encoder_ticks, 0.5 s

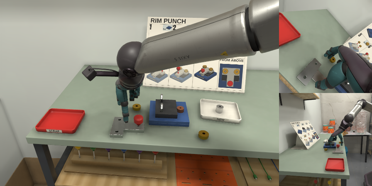R joints -18 68 51 68 92 -45 -113, 577 469 66, -1 1 -100, 91 42 0, 80, tips 15 0 124, 23 94 126, 6 95 125, -10 40 66, -22 40 58. Torso joints 705. Camera 57 288 444, 84 21 -50, 24 -97 -1
1842,2820,2634,2817,3089,1538,761,80,15,0,124,23,94,126,6,95,125,-10,40,66,-22,40,58,705

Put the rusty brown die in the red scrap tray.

1971,2753,2628,2870,3131,1534,755,79,16,0,124,23,94,126,6,94,125,-10,40,66,-21,39,60,705
